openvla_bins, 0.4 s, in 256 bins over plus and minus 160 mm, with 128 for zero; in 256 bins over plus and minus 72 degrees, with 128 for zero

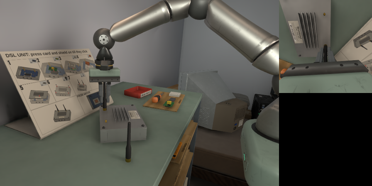R -135 24 727, -4 96 28, -96 3 -27, 13. Base. Camera 322, 4 -96 -28

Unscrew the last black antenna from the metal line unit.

128 128 128 130 62 109 56 128 128 128
